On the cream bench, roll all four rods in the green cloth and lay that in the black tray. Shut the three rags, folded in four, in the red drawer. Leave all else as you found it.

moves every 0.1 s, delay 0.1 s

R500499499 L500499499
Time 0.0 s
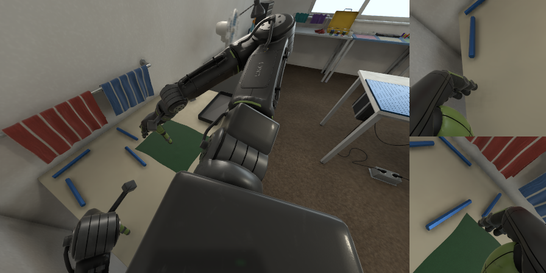C548 R454602342501600500405501531096t515488623i521606624m504606625r487607622l472604602e544521350 L428625271501600500595499469096t515512623i521394624m504394625r487393622l472396602e446618199 E428548

E510500
E534499
E567497
E599496
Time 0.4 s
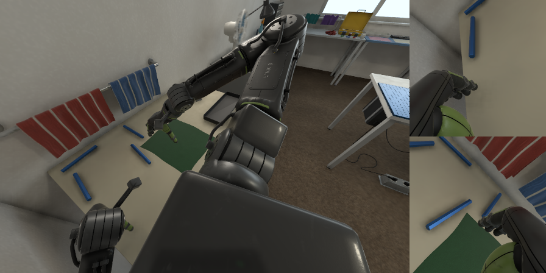C548 R463602345501600500408501538096t515488623i521606624m504606625r487607622l472604602e553521347 L432625276501600500592499462096t515512623i521394624m504394625r487393622l472396602e443619203 E432548

E619495
E625495
E613495
E586496
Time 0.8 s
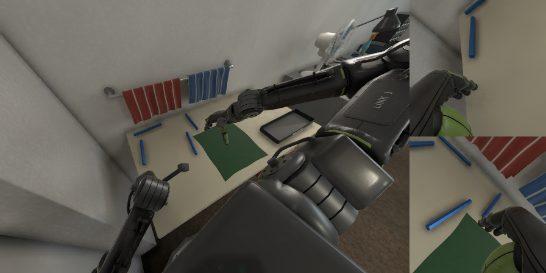C547 R522603350501600499437501577096t515488623i521606624m504606625r487607622l472604602e602521308 L462626304501600499563499422096t515512623i521394624m504394625r487393622l472396602e438619234 E461546

hold
hold
hold
hold
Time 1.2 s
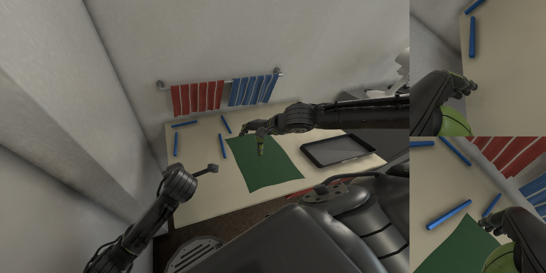C546 R549603342500600499456501590096t515488623i521606624m504606625r487607622l472604602e618521283 L480626311500600499544499410096t515512623i521394624m504394625r487393622l472396602e440619248 E474546

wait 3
E503500
E517497
E542491
E572485
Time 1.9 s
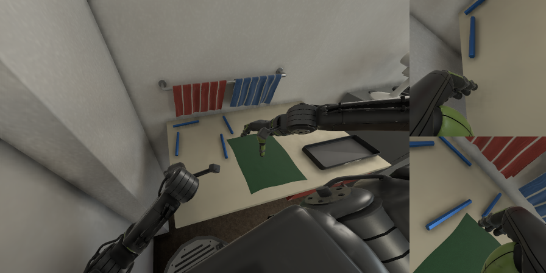C546 R552603341500600499458501591096t515488623i521606624m504606625r487607622l472604602e619521280 L482626311500600499542499409096t515512623i521394624m504394625r487393622l472396602e441619250 E475546

E601479
E627473
E646469
E658466
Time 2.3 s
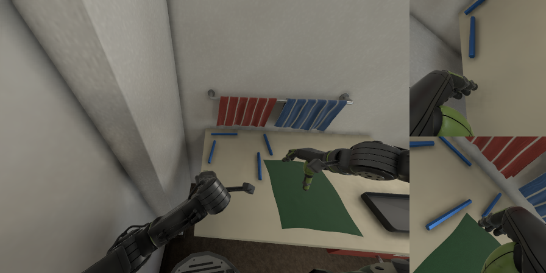C541 R590605313500600499495501600096t515488623i521606624m504606625r487607622l472604602e629523231 L514628311500600499505499400096t515512623i521394624m504394625r487393622l472396602e453621270 E497541

E662466
E659466
E647469
E628473
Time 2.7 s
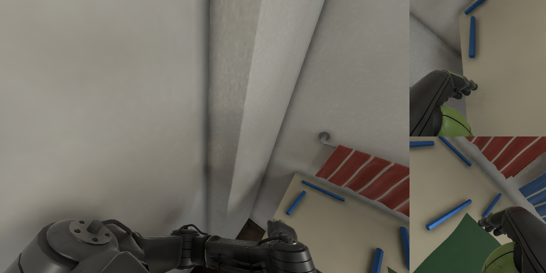C533 R623608235500600499560501580096t515488623i521606624m504606625r487607622l472604602e602526147 L564631283500600499440499420096t515512623i521394624m504394625r487393622l472396602e491624290 E537532

E602479
E571485
E540491
hold
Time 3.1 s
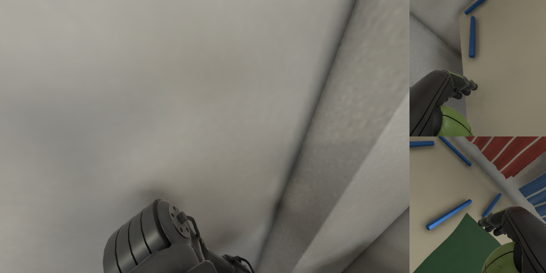C527 R613610176499600500591501542096t515488623i521606624m504606625r487607622l472604602e553529109 L584633246499600500409499458096t515512623i521394624m504394625r487393622l472396602e522627287 E565527

hold
hold
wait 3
E497502
E481507
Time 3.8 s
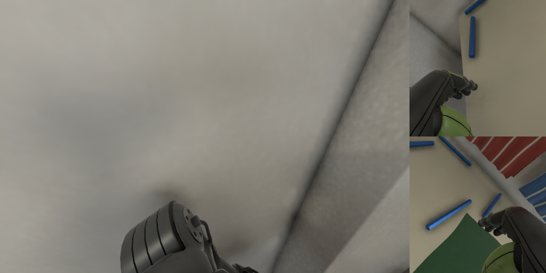C526 R610611169499600500593501536096t515488623i521606624m504606625r487607622l472604602e545529106 L585634241499600500407499464096t515512623i521394624m504394625r487393622l472396602e526627285 E569526

E454516
E421526
E391536
E367543
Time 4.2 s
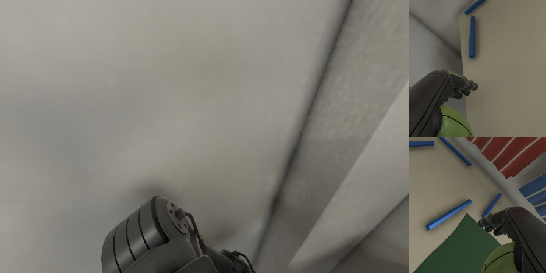C529 R618609188499600500586501551096t515488623i521606624m504606625r487607622l472604602e564528115 L581632254499600500414499450096t515512623i521394624m504394625r487393622l472396602e516626289 E560529

E353548
E350550
E356548
E374542
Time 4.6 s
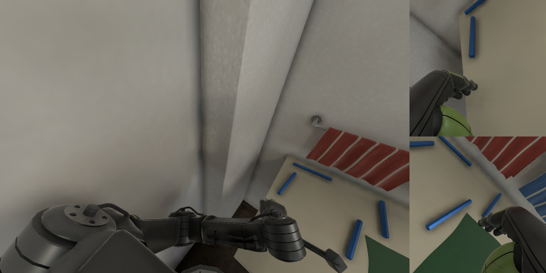C541 R619605262500600499542501591096t515488623i521606624m504606625r487607622l472604602e616523172 L551628296500600499458499409096t515512623i521394624m504394625r487393622l472396602e478621288 E525540

E400533
E433522
hold
hold
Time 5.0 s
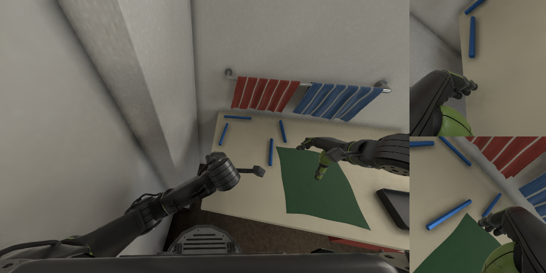C550 R590601315500600499495501600096t515488623i521606624m504606625r487607622l472604602e629520233 L514625314500600499504499400096t515512623i521394624m504394625r487393622l472396602e453618272 E497549

hold
hold
hold
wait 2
R499497500 L499497500
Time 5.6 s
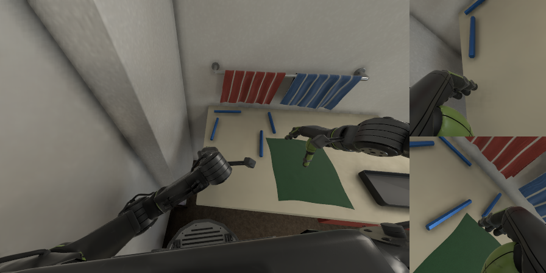C551 R585601319500600499490501600096t515488623i521606624m504606625r487607622l472604602e629520240 L510624314500600499510499400096t515512623i521394624m504394625r487393622l472396602e451618270 E494550

R499490500e500491500 L499490500e501491500
R499482500e500483500 L499483500e500482500
R499479500e500479501 L500479500e500478499
R499483500e500483501 L499483500e500482499
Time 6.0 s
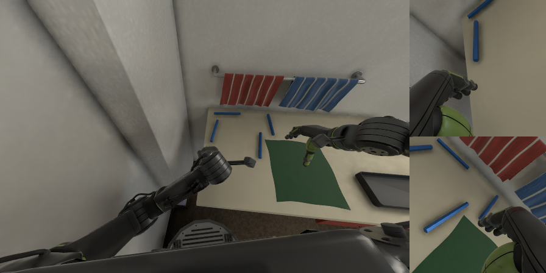C551 R585601319500600499490501600096t515488623i521606624m504606625r487607622l472604602e629521240 L510624314500600499510499400096t515512623i521394624m504394625r487393622l472396602e451619270 E494550

R499489500e500490500 L499490500e501489500
L499497499
hold
hold
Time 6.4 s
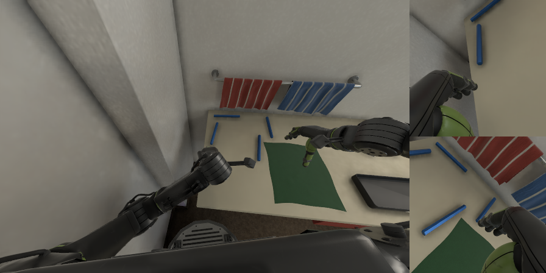C551 R585601319500600499490501600096t515488623i521606624m504606625r487607622l472604602e629520240 L510625314500600499510499400096t515512623i521394624m504394625r487393622l472396602e451618270 E494550

hold
L499499500
B500497498
B500488493
B499477487
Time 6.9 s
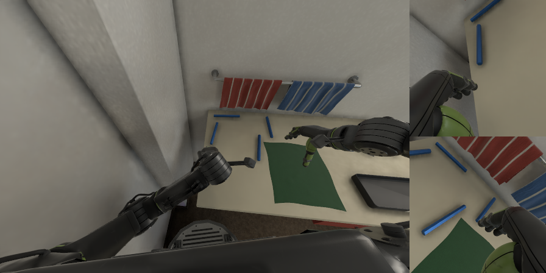C551 R586601319500600499490501600096t515488623i521606624m504606625r487607622l472604602e630520240 L510624314500600499510499400096t515512623i521394624m504394625r487393622l472396602e451618270 E494550

B498466480
R504501499 B498458475
B498452472
B497448470
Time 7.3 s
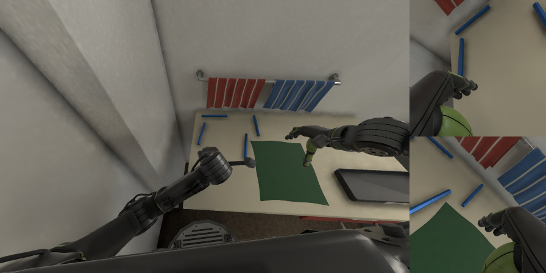C551 R586601319500600499490501600096t515488623i521606624m504606625r487607622l472604602e630520240 L511624314500600499509499400096t515512623i521394624m504394625r487393622l472396602e452618270 E494550

B497448470
B497451472
B498457475
B498464479
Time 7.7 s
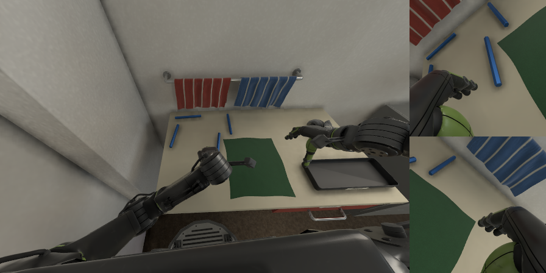C551 R585601319500600499490501600096t515488623i521606624m504606625r487607622l472604602e628520240 L510624314500600499510499400096t515512623i521394624m504394625r487393622l472396602e450618269 E494550

B499473484
B499484490
hold
hold
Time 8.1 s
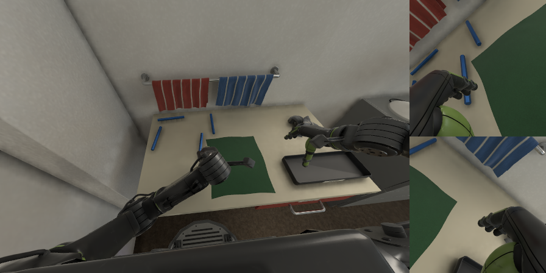C551 R584601319500600499490501600096t515488623i521606624m504606625r487607622l472604602e627520240 L509624314500600499510499400096t515512623i521394624m504394625r487393622l472396602e449618269 E494550

hold
hold
hold
hold
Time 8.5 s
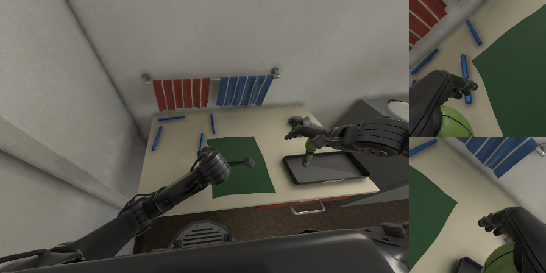C551 R585601319500600499490501600096t515488623i521606624m504606625r487607622l472604602e630520240 L510624314500600499510499400096t515512623i521394624m504394625r487393622l472396602e451618270 E494550

hold
hold
hold
hold
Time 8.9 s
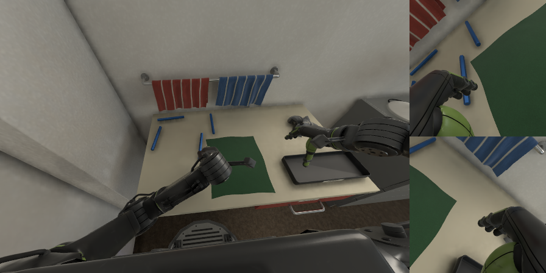C551 R585601319500600499490501600096t515488623i521606624m504606625r487607622l472604602e629520240 L510624314500600499510499400096t515512623i521394624m504394625r487393622l472396602e451618270 E494550

hold
Lr500504501
Li501500500m501500500r500524499l501512505
Li502500500m502500500r501558481l505543504
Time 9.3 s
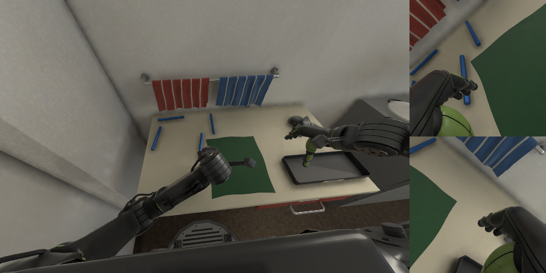C551 R585601319500600499490501600096t515488623i521606624m504606625r487607622l472604602e629520240 L510624314500600499510499400096t515512623i521394624m504394625r487395622l472396602e451618270 E494550

Lr502560455l507563481
Li502500500r502540450l506551455
Ll502523457
Lr501502488l500503475
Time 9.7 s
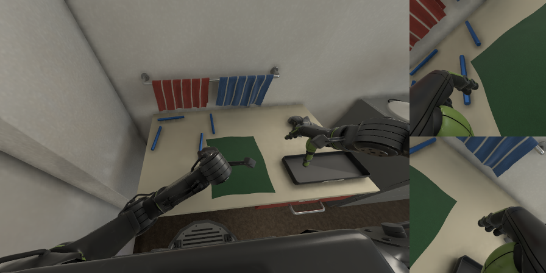C551 R585601319500600499490501600096t515488623i521606624m504606625r487607622l472604602e629520240 L510624314500600499510499400096t515512623i523395624m506394625r489460576l479462576e451618270 E494550

Ll500500494
Lr501499495l501500496
Rr500497501
Ri501500500m501500500r500476499l501488505
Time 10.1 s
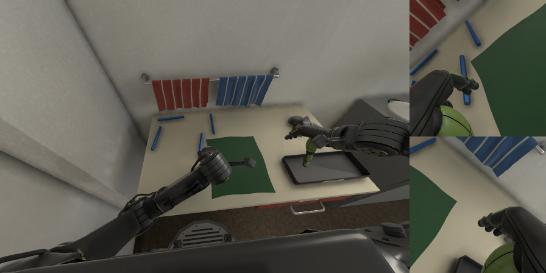C551 R585601319500600499490501600096t515488623i521606624m504606625r487607622l472604602e629520240 L510624314500600499510499400096t515512623i524395624m506394625r490460568l479462561e451618270 E494550

Ri502500500m502500500r501442481l505457504
Rr502439455l507437481
Ri502500500r502460450l506449455
Rl502477457
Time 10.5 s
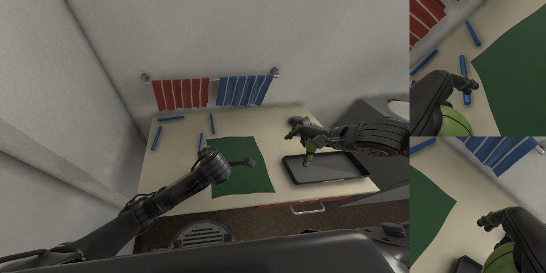C551 R585601319500600499490501600096t515488623i523605624m506606625r489544592l477550598e629520240 L510624314500600499510499400096t515512623i524395624m506394625r490460566l479461560e451618270 E494550

Rr501499488l500497475
Rr501500497l500500494
R497499500500499500500t500508501i500489501m500492500r501501495l501500496 L498499501500499500500t500492501i500511501m500508500
R492500502500497500500t500512501i500485501m500488500 L493498503500497500500t500488501i500515501m500512500
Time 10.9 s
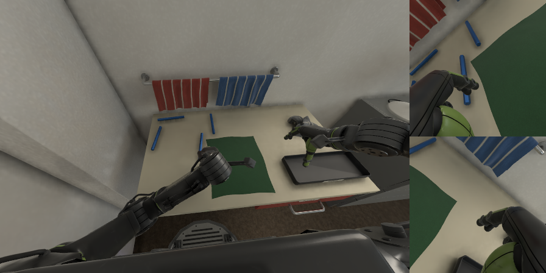C551 R585601319500600499490501600096t515488623i524605624m506606625r490540570l478538562e629520240 L510624314500600499510499400096t515512623i524395624m506394625r490460566l479461560e451618270 E494550

R485502505500495500500t500512501i500486500m500488500 L487496507500494500500t500488501i500514500m500512500e504504493
R477504509500492500500t500512500i500489500m500488500 L480495512500491500500t500488500i500511500m500512500e511508484
R470505511501489500500t500513500i500488500m500488500 L475496515500489500500t500487500i500512500m500512500e513508483
R465506512501487500500t500513500i500487500m500488500 L471496517501487500500t500487500i500513500m500512500e511505488
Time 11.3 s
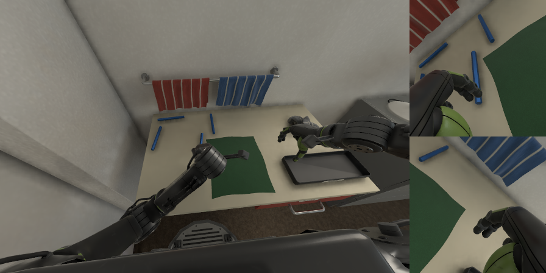C551 R578603322500600499480501598071t515503624i524587625m506591625r491540566l479539560e631526245 L503623318500600499520499402071t515497624i524413625m506409625r490460566l479461560e453619267 E494550

R463506513500486500500t500512500i500488500m501488500 L469496518501485500500t500488500i500512500m500512500e509502493
R463507514500486500500t500511500i500495500m501488500e494592529 L468496519501484500500t500489500i500505500m500512500e507500498
R462508515501485500500t500509500i500495500m500493500 L468497519500484501500t500491500i500505500m500505500e505498502
R458508515501484500500t500502500m500495500 L468497520500484501500t500498500m500505500e504497505
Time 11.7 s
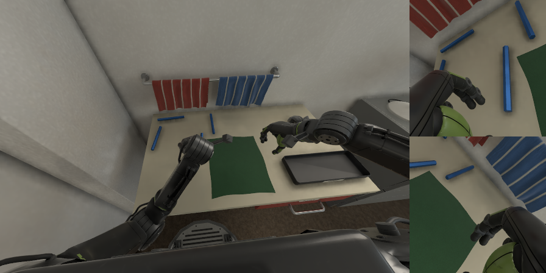C551 R562606328500600500460500592042t515518624i524575625m507576625r491540566l479539560e632559257 L490622327501600500542499409042t515482624i524425625m506425625r490460566l479461560e456620263 E494550

R458509514500484500500t500502500m500497500 L468497520501484500500t500497500m500503500e502496508
R460509513500483500500t500503499i500498499m500497499 L468498520501483500500t500497499i500502499m500504499e500495510
R462509513501483500500t500502500i500499500m500499500 L469498520501483500500t500498500i500501500m500502500e500494512
R463510513501484500500t500505499i500497499m500497499l500500499 L470498520501484500500t500495499i500503499m500503499l500500499
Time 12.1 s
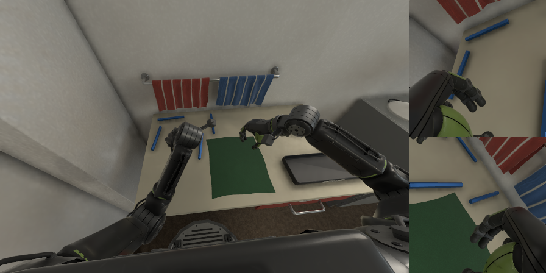C551 R545610335500600499438501578035t515522624i524571625m506572625r491540566l479539560e621581272 L477621336500600500563499423034t515478624i524429625m506428625r490460566l479461560e457619266 E494550

R463511512500484500500t500500501i500501500m500500501l500501500 L471499519500484500500t500500501i500499500m501500500l500499500
R464510511500484500500i500501500l500501500 L471500519500484500500i500499500l500499500
R464511512501484500500l500500501 L471501519501483500500l500500501e494490516
R464511512501484500500 L472502519501483501500t500501500e490489517
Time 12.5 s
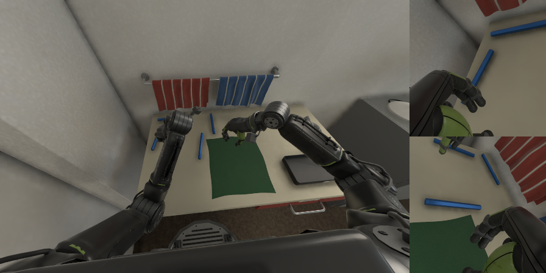C551 R529616340501600499421501561034t515522625i524571625m506571626r491540566l479540559e608589284 L464621345501600500580499440034t515477625i524429625m507429625r490460566l479460559e457616272 E494550

R465512511500484500500 L472504519500484500500e489488518
R467512511500484501500 L472506519500484500500e488488518
R467513511501483501500 L473506519501483500500e485486519
R468513510501484500500 L474507519501483500500e483484520
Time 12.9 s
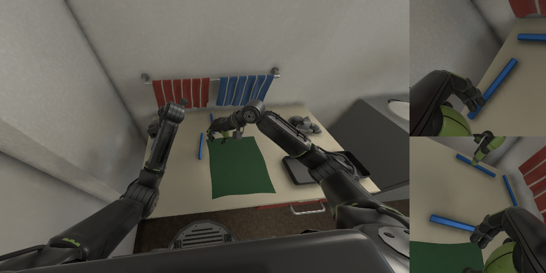C551 R515621346500600500408500539034t515522625i524571625m506571626r491540566l479539560e596593293 L452624354500600499593500462034t515478625i524429625m507429625r490460566l479461560e452611279 E494550

R469513510500484500500 L475508518500484500500e483482520
R472512509500485500500 L477508516500486500500e486482518
R476510507501487500500 L480506514501487500500e490483516
R482508505501491500500 L486505511501490500500e493486512
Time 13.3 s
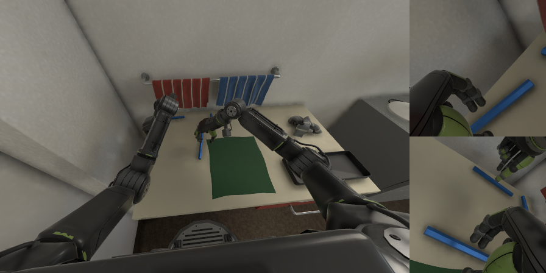C551 R502628350500600499401501516034t515522625i524571625m506571626r491540566l479539560e582594300 L442628361500600499599500485034t515478625i524429625m507429625r490460566l479461560e446603287 E494550

R488505503501494500500 L491503507500493500500e496489509
R494502501500496500500 L495501503
hold
hold
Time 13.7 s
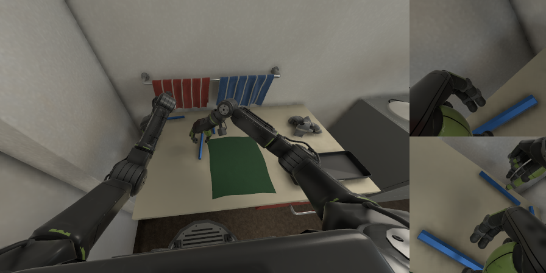C551 R497630351501600500400501507034t515522625i524571625m506571626r491540566l479539560e576593303 L439630364500600499600500494034t515478625i524429625m507429625r490460566l479461560e444599291 E494550

hold
hold
hold
L499498499
R500498499
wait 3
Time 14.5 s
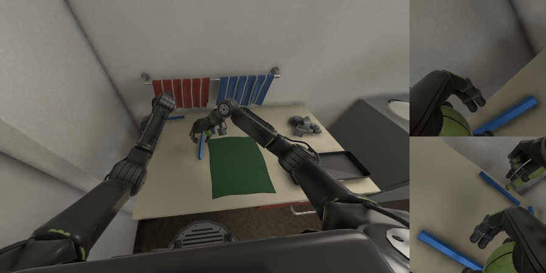C551 R498629352501600500400501508034t515522625i524571625m506571626r491540566l479539560e576593303 L439629365500600499600500494034t515478625i524429625m507429625r490460566l479461560e443599291 E494550

R500501499
R500503499
R500506499
R500508499
R500510499501500501500
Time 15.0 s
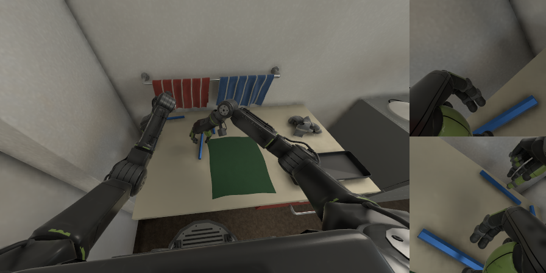C551 R498631352501600500400501508034t515522625i524571625m506571626r491540566l479539560e576594303 L438629365500600500600500494034t515478625i524429625m507429625r490460566l479461560e443599291 E494550

R500511498
R500510498
R500508499
R500506499
